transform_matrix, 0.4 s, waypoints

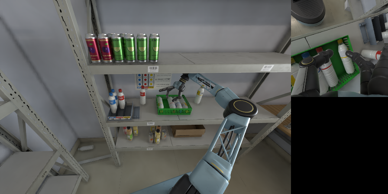R 718 -265 1106, -8 52 -85, 60 71 38, 38, tips 0 -32 176, 30 125 157, 0 29 178, -30 125 157. Base. Head -15 34. Camera 26 180 1650, 80 -22 -56, -27 -96 0
matrix: -0.800 0.595 -0.077 0.718 0.476 0.707 0.523 -0.265 0.366 0.382 -0.849 1.106; gripper: 0.038; thumb: 0.000 -0.032 0.176; index: 0.030 0.125 0.157; middle: 0.000 0.029 0.178; ring: -0.030 0.125 0.157
base: 0.000 0.000 0.000
head: -0.270 0.594

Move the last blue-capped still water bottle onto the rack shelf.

matrix: -0.956 0.280 -0.086 0.683 0.255 0.940 0.225 -0.346 0.144 0.193 -0.971 1.066; gripper: 0.037; ring: -0.030 0.125 0.156
